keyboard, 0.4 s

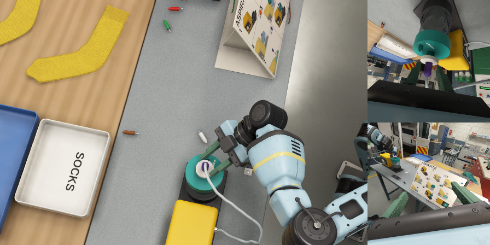R 572 1264 1023, -92 29 -26, -36 -39 85, 110. L 57 1427 445, -66 67 -35, 47 -1 -89, 40. Base. Camera 1638, -1 93 37, 100 1 0

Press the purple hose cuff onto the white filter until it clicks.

L> d57 r14 w23
